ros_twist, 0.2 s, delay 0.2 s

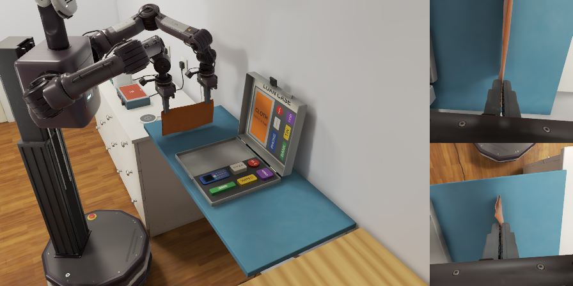R 388 143 954, 0 0 -100, -46 89 0, 2. L 561 232 955, 1 0 -100, -46 89 0, 2. Base. Camera 623 -1237 1700, -2 83 -55, 100 2 0

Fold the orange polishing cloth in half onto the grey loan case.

right_twist: {linear: {x: 0.001, y: 0.002, z: 0.000}, angular: {x: 0.00, y: 0.00, z: 0.00}}
right_gripper: {position: 0.005}
left_twist: {linear: {x: 0.000, y: 0.000, z: 0.000}, angular: {x: 0.00, y: 0.00, z: 0.00}}
left_gripper: {position: 0.005}
cmd_vel: {linear: {x: 0.000, y: 0.000}, angular: {z: 0.00}}
